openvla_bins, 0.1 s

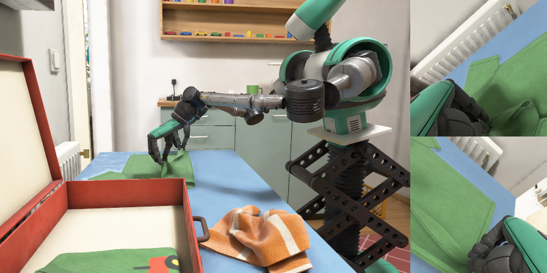R -102 43 1325, 0 99 17, -99 2 -13, 0, tips 16 38 125, 22 52 126, 6 50 125, -12 47 122, -28 49 109. L -139 73 1003, -1 99 16, 99 -1 13, 0, tips 16 -39 126, 22 -52 126, 4 -48 126, -12 -47 122, -27 -49 109. Base. Camera 304, 1 -99 -17

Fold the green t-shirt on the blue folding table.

129 127 128 128 128 128 0 128 128 128 128 128 128 128 128 128 128 128 128 128 128 128 131 124 128 128 128 128 0 128 128 128 128 128 128 128 128 128 128 128 128 128 128 128 128 128 128
